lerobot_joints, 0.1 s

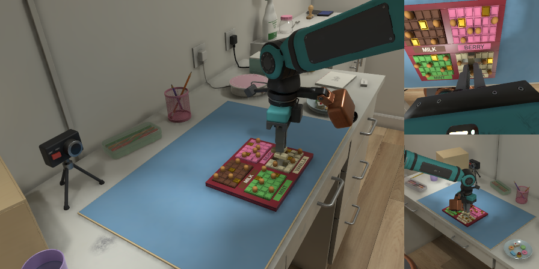R joints 22 1 114 0 65 143, 595 -218 68, 0 0 -100, 26 -97 0, 10. Camera 261 430 527, 59 -64 -50, -77 -64 -9
{"j1.pos": 22.2, "j2.pos": 1.2, "j3.pos": 113.7, "j4.pos": -0.2, "j5.pos": 64.8, "j6.pos": 142.7, "grip.pos": 9}

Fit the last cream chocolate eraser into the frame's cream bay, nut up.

{"j1.pos": 22.3, "j2.pos": 1.7, "j3.pos": 114.6, "j4.pos": -0.2, "j5.pos": 63.4, "j6.pos": 142.6, "grip.pos": 0}
